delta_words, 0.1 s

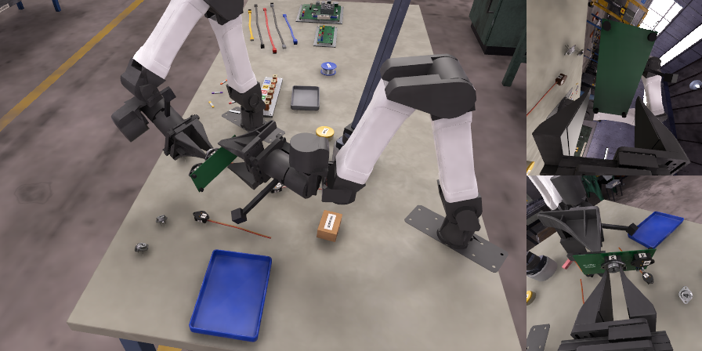R -126 540 676, 67 44 -60, -69 9 -72, 18. L -82 548 668, -72 0 70, -17 -97 -18, 75. Camera 676, -1 67 74, 100 1 0

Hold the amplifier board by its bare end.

R close 5 L left 2 away 2
